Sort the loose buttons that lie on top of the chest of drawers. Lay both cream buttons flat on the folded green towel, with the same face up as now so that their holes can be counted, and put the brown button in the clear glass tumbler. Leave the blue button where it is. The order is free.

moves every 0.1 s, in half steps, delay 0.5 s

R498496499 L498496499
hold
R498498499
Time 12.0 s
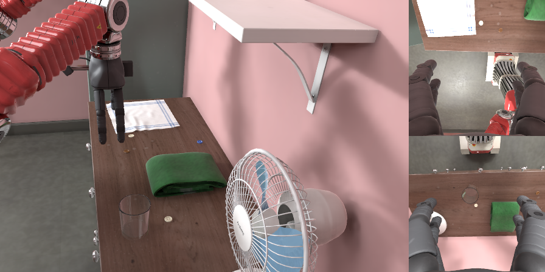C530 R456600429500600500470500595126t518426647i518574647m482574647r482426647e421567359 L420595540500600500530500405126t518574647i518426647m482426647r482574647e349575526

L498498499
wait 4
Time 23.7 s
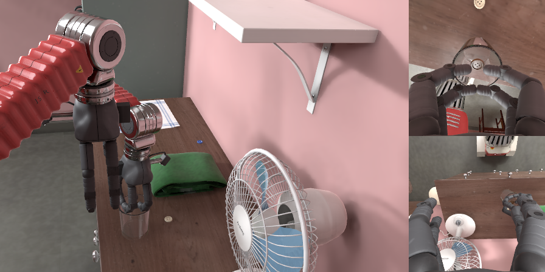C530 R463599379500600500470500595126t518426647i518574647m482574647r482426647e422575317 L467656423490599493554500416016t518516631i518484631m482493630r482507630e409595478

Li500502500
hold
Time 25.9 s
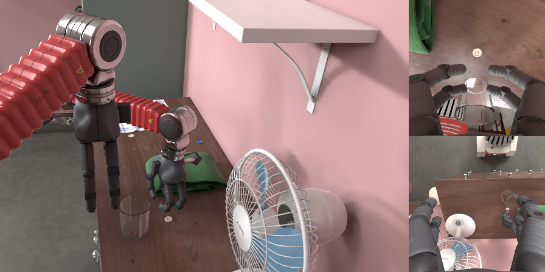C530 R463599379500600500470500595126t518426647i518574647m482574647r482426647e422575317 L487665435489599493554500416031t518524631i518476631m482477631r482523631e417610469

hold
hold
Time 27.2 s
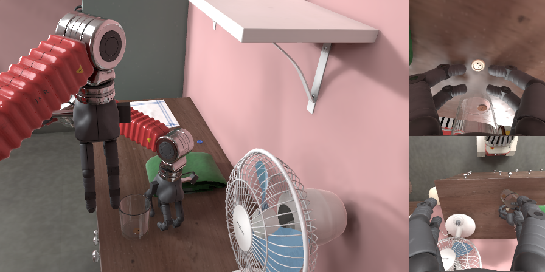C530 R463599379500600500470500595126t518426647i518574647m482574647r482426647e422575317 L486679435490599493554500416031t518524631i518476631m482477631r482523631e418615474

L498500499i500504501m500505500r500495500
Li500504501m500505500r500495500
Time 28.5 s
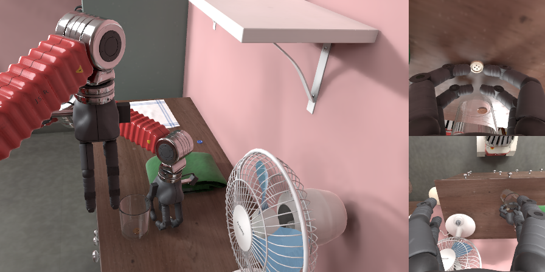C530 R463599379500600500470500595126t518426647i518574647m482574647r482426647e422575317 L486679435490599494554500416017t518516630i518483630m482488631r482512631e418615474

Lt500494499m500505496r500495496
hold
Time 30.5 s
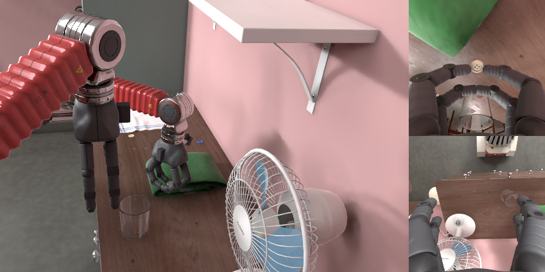C530 R463599379500600500470500595126t518426647i518574647m482574647r482426647e422575317 L487661455493599489585500448016t518516631i518484630m482494629r482506629e412606487

L500520540502478501500
L499518516502488501500
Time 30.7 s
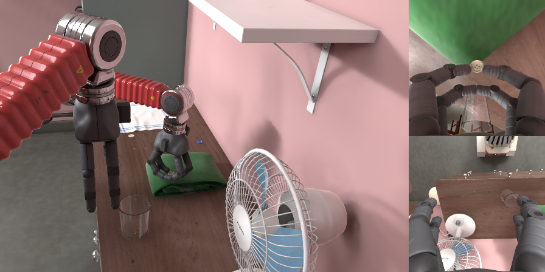C530 R463599379500600500470500595126t518426647i518574647m482574647r482426647e422575317 L488660465495599489592500460016t518516631i518484630m482494629r482506629e411606492

hold
hold
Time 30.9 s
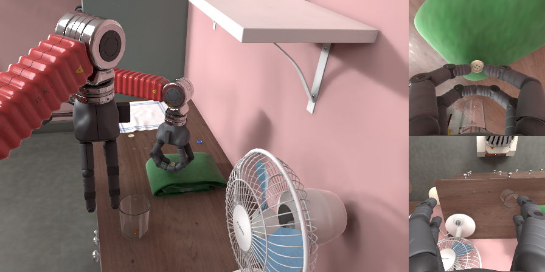C530 R463599379500600500470500595126t518426647i518574647m482574647r482426647e422575317 L488660472495599489595501469016t518516631i518484630m482494629r482506629e410605494

L498496499
hold
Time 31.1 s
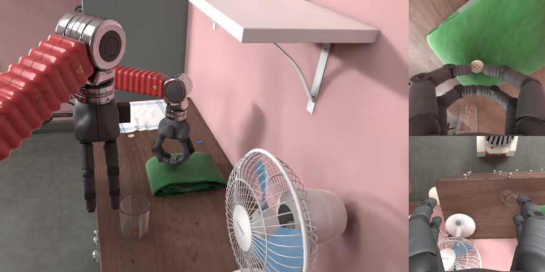C530 R463599379500600500470500595126t518426647i518574647m482574647r482426647e422575317 L489661480497599488598500481016t518516631i518484630m482494629r482506629e409606498

L498500499
L498502499
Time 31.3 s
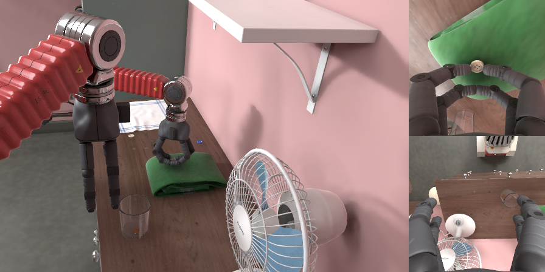C530 R463599379500600500470500595126t518426647i518574647m482574647r482426647e422575317 L489664482497599488599501486016t518516631i518484630m482494629r482506629e409607499

L498504499
L498504499
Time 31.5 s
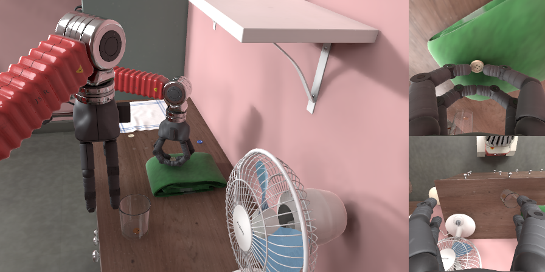C530 R463599379500600500470500595126t518426647i518574647m482574647r482426647e422575317 L489664482498599488599501487016t518516631i518484630m482494629r482506629e408606499

L498504499
L498504499
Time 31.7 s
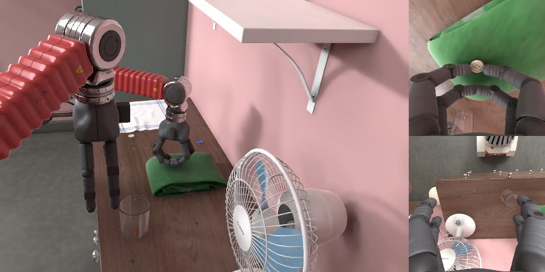C530 R463599379500600500470500595126t518426647i518574647m482574647r482426647e422575317 L489664482498599488599501487016t518516631i518484630m482494629r482506629e408606499

L498496499
hold
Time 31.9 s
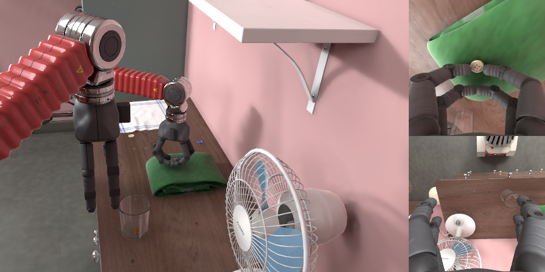C530 R463599379500600500470500595126t518426647i518574647m482574647r482426647e422575317 L489664482498599488599501487016t518516631i518484630m482494629r482506629e408607500

hold
hold
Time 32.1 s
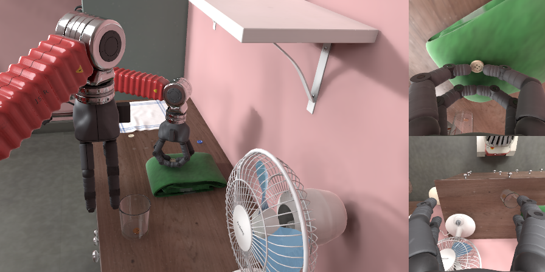C530 R463599379500600500470500595126t518426647i518574647m482574647r482426647e422575317 L489665482498599488599501487016t518516631i518484630m482494629r482506629e408607500

hold
hold
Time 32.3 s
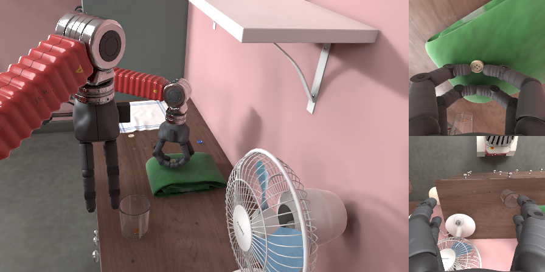C530 R463599379500600500470500595126t518426647i518574647m482574647r482426647e422575317 L489665482498599489599501487016t518515630i518484630m482494629r482506629e408607500

Li500505498
Lt500498499i500502499m500502499r500498499
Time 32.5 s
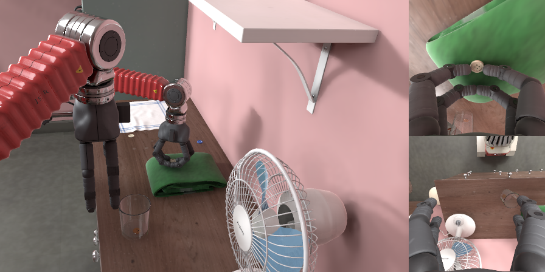C530 R463599379500600500470500595126t518426647i518574647m482574647r482426647e422575317 L489665482498599489599501487016t518516631i518484630m482494629r482506629e408607500

Lt500501500i500499500m500500501r500500501
Lm500499500r500501500
Li500499500
Lt500503500i500497500m500495499r500505499
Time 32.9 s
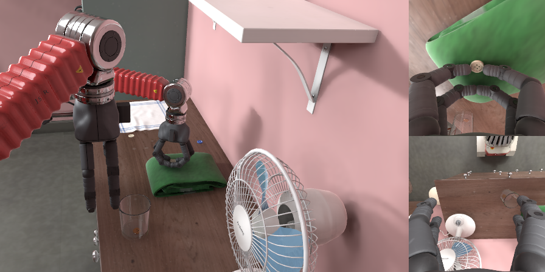C530 R463599379500600500470500595126t518426647i518574647m482574647r482426647e422575317 L489665482498599488599501487016t518516631i518484630m482494629r482506629e408607500

Lt500505500i500494500m500489500r500511500
Lt500506500i500493500m500487501r500513501
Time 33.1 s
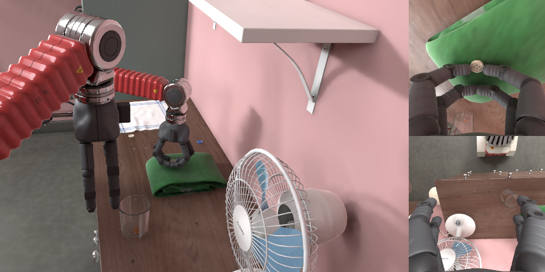C530 R463599379500600500470500595126t518426647i518574647m482574647r482426647e422575317 L489665482498599488599501487016t518515631i518484630m482494629r482506629e408607500

Lt500503500i500495500
Li500498500
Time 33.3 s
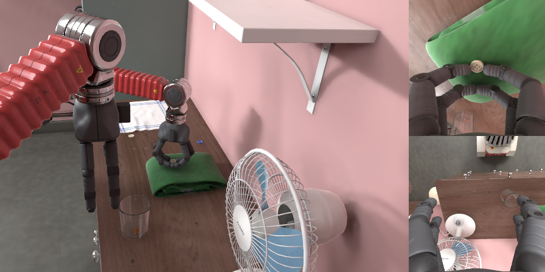C530 R463599379500600500470500595126t518426647i518574647m482574647r482426647e422575317 L489665482498599488599501487016t518516631i518484630m482493630r482507630e408607500

Lt500499500i500501500
Li500502500
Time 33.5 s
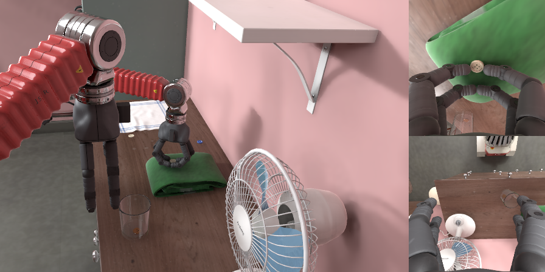C530 R463599379500600500470500595126t518426647i518574647m482574647r482426647e422575317 L489665482498599488599501487020t518518631i518482630m482491629r482509629e408607500

Li500502500
hold
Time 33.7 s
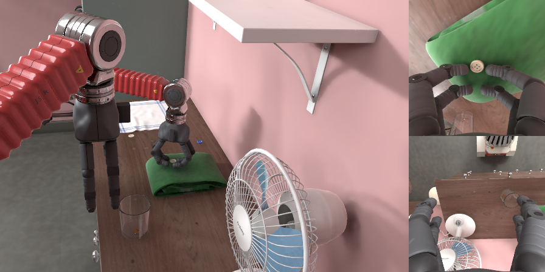C530 R463599379500600500470500595126t518426647i518574647m482574647r482426647e422575317 L489665482498599488599501487026t518521631i518479630m482484630r482516630e408607500

hold
L498490499t500503500i500498500m500497500r500503500
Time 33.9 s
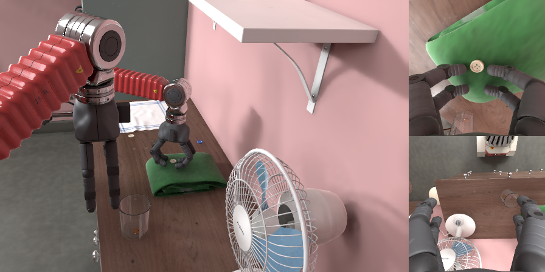C530 R463599379500600500470500595126t518426647i518574647m482574647r482426647e422575317 L489665482498599488599501487028t518521631i518477630m482479631r482521631e408607500

L497480501498498499500
L491464510498494499500t500502500
L479456525496488499500m500499500r500501500
L461468548496484499500
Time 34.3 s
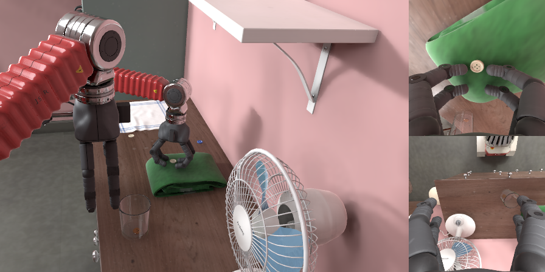C530 R463599379500600500470500595126t518426647i518574647m482574647r482426647e422575317 L489665482498599488599501487026t518521631i518479630m482479631r482521631e408607500

L447486573496484499500
L440502584496484499500
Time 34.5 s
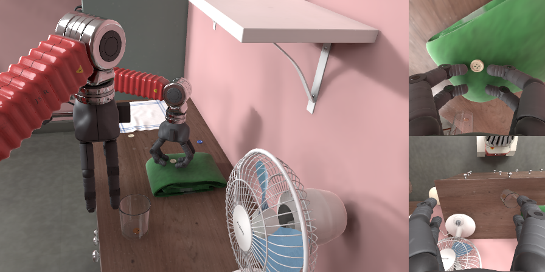C530 R463599379500600500470500595126t518426647i518574647m482574647r482426647e422575317 L489664482498599488599501487030t518523631i518477630m482477631r482523631e408607500

L438508583496484501500
L436512582496484501500e431494570
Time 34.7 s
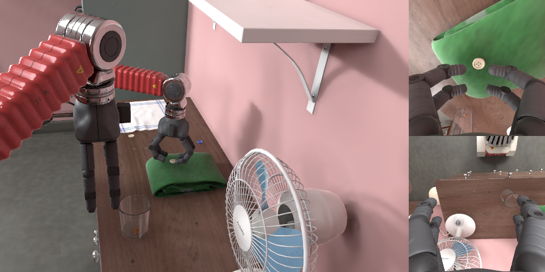C530 R463599378500600500470500595126t518426647i518574647m482574647r482426647e422575317 L487659485499599487600500491031t518524631i518477630m482476631r482524631e406604502

L438512583496484501500e432506568
L438512583496484501500e431524570
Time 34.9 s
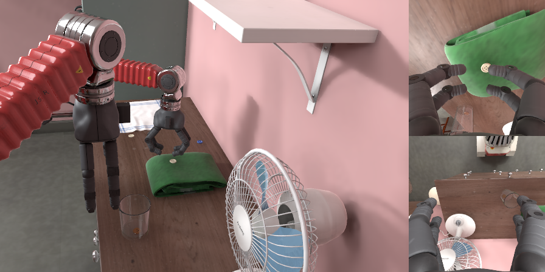C530 R463599378500600500470500595126t518426647i518574647m482574647r482426647e422575317 L482658492500599486600500497031t518524631i518477630m482476631r482524631e400601511

L438512583496484501500e434524563
L438512583496486499500e432518554
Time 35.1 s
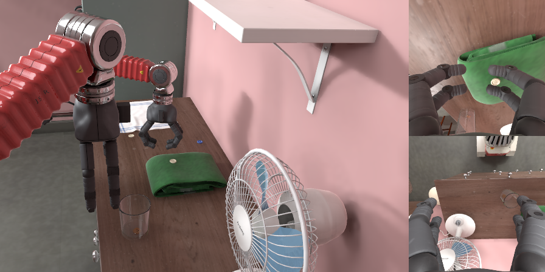C530 R463599379500600500470500595126t518426647i518574647m482574647r482426647e422575317 L475659501501599484600499503031t518523631i518476630m482476631r482524631e393601519

L438512583496484499500
L439520579496484501500e437536547
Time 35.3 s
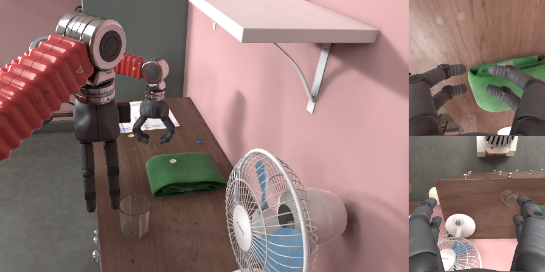C530 R463599378500600500470500595126t518426647i518574647m482574647r482426647e422575317 L469661510503598482600499509031t518523631i518476630m482476631r482524631e385601527

L445526573497484501500e445540541
L463534549498490499500e460530527
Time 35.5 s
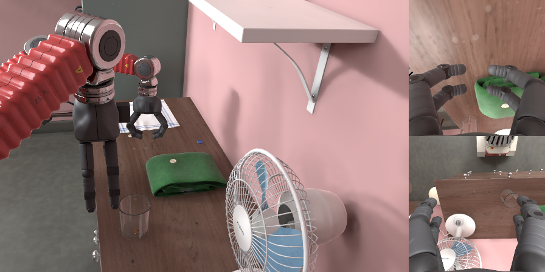C530 R463599379500600500470500595126t518426647i518574647m482574647r482426647e422575317 L462663519503598481599499515031t518523631i518476630m482476631r482524631e378604534

L479534527498494499500
L491520510
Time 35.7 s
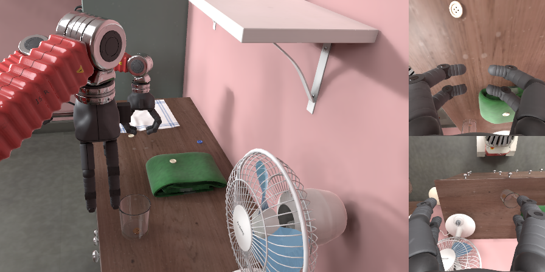C530 R463599378500600500470500595126t518426647i518574647m482574647r482426647e422575317 L456664527505598480598499521031t518523631i518476630m482476631r482524631e370606539

L497506503
hold
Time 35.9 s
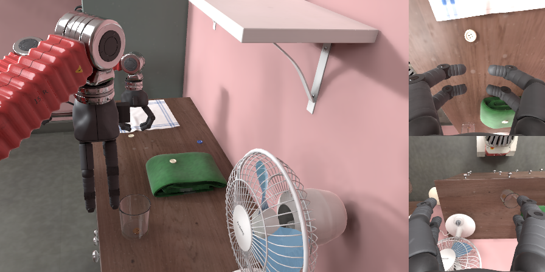C530 R463599379500600500470500595126t518426647i518574647m482574647r482426647e422575317 L450667536506598479596499527031t518523631i518476630m482476631r482524631e364610544

hold
hold
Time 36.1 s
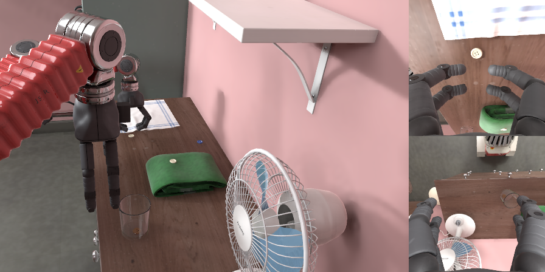C530 R463599379500600500470500595126t518426647i518574647m482574647r482426647e422575317 L448671539508597478596499529031t518523631i518476630m482476631r482524631e361612546

hold
hold
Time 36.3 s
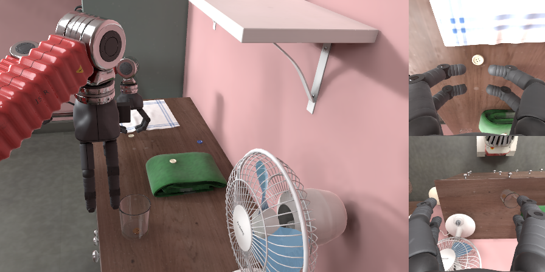C530 R463599379500600500470500595126t518426647i518574647m482574647r482426647e422575317 L447672539507597478596499529031t518523631i518476630m482476631r482524631e361613546

L499494497
hold
hold
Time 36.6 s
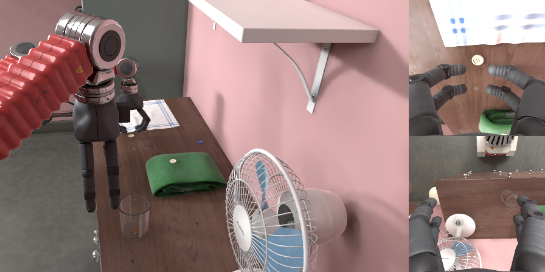C530 R463599379500600500470500595126t518426647i518574647m482574647r482426647e422575317 L447672539507597478596499529031t518523631i518476630m482476631r482524631e361613546

hold
L500504500
L501518496501498503500
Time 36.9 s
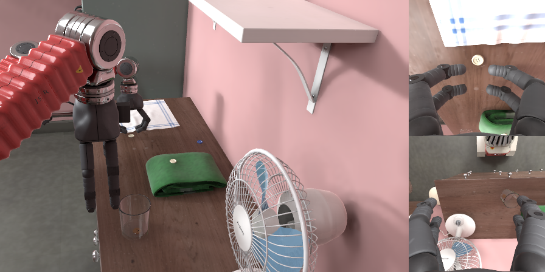C530 R463599379500600500470500595126t518426647i518574647m482574647r482426647e422575317 L447672539507597478596500529031t518523631i518476630m482476631r482524631e361613546

L500526494
L500524494
L499516497
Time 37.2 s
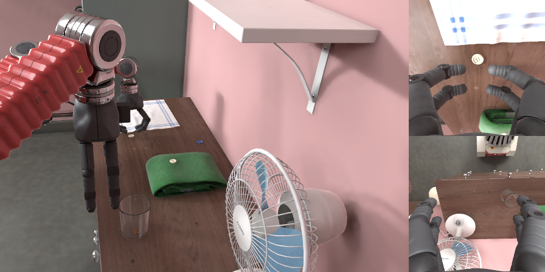C530 R463599379500600500470500595126t518426647i518574647m482574647r482426647e422575317 L447672539507597478596500529031t518523631i518476630m482476631r482524631e361613546

L498508499
L498504499
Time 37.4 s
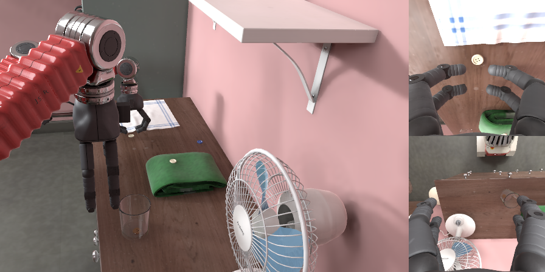C530 R463599379500600500470500595126t518426647i518574647m482574647r482426647e422575317 L448673539507597478596500530031t518523631i518476630m482476631r482524631e361613546

hold
hold
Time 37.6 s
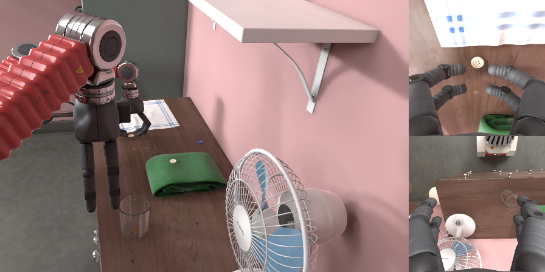C530 R463599379500600500470500595126t518426647i518574647m482574647r482426647e422575317 L448677538506598479595501530031t518523631i518476630m482476631r482524631e362614546

Lt500498500i500501500m500502500r500498500
Lt500495500i500505500m500505500r500495500
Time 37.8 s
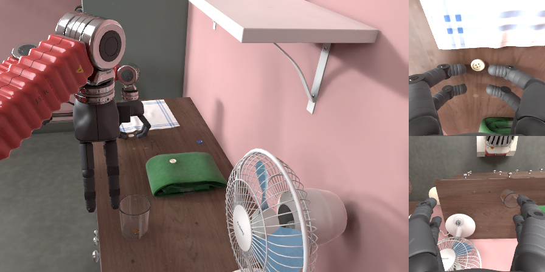C530 R463599379500600500470500595126t518426647i518574647m482574647r482426647e422575317 L448678538506598479595501530031t518523631i518476630m482476631r482524631e362615546

L500500500
Lt500496500m500505500r500495500
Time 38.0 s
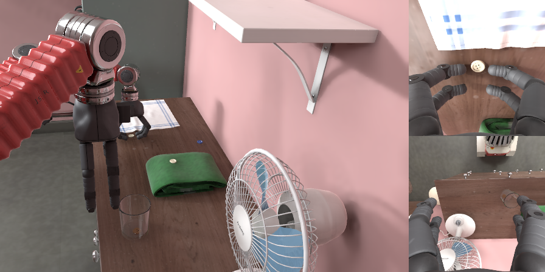C530 R463599379500600500470500595126t518426647i518574647m482574647r482426647e422575317 L448679538506598479595500530031t518523630i518477630m482476631r482524631e362615546

Li500504501m500505500r500495500
Li500504501m500505500r500495500
Lt500498501i500504501m500505500r500495500
Lt500497501i500504501m500505500r500495500
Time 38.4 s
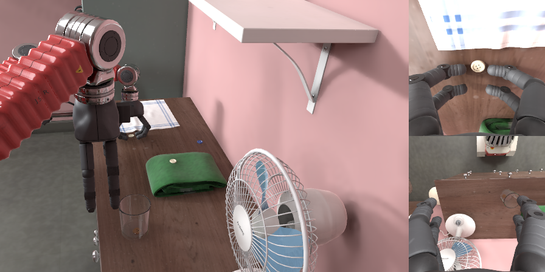C530 R463599379500600500470500595126t518426647i518574647m482574647r482426647e422575317 L448679538506598479595501530026t518520630i518479630m482479631r482521631e362615546

Lt500501500i500500501m500505500r500495500
Lm500505500r500495500
